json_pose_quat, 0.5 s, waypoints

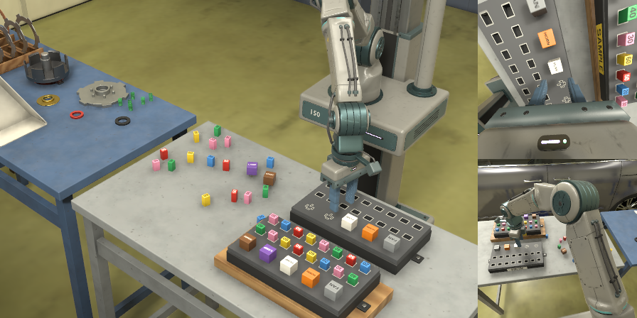R 575 269 99, 1 1 -100, 97 -23 0, 41. Camera 1736 887 1107, -65 -51 -57, -62 78 0
{"arm": {"position": [0.575, 0.269, 0.099], "rotation": [0.001, -0.784, -0.621, -0.004], "gripper": 0.041}}

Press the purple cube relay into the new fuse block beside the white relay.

{"arm": {"position": [0.553, 0.164, 0.099], "rotation": [0.000, -0.962, -0.275, -0.001], "gripper": 0.043}}
